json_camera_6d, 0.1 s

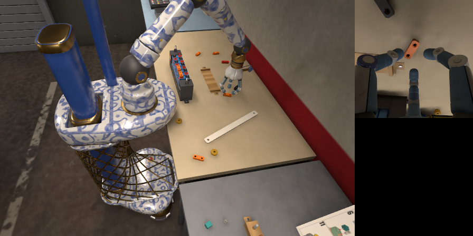R 277 -152 1088, -4 66 75, -22 72 -65, 39, tips 0 -28 147, 24 14 146, -24 14 146. Base. Camera 1607, 3 -66 -75
{"arm": {"position": [0.277, -0.152, 1.088], "rotation": [0.975, 0.190, -0.120, -0.221, 0.724, -0.653], "gripper": 0.039, "thumb": [0.000, -0.028, 0.147], "index": [0.024, 0.014, 0.146], "middle": [-0.024, 0.014, 0.146]}, "base": [0.000, 0.000, 0.000]}

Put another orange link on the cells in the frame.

{"arm": {"position": [0.276, -0.136, 1.106], "rotation": [0.975, 0.189, -0.121, -0.221, 0.724, -0.653], "gripper": 0.036, "thumb": [0.000, -0.025, 0.146], "index": [0.022, 0.013, 0.146], "middle": [-0.022, 0.013, 0.146]}, "base": [0.000, 0.000, 0.000]}
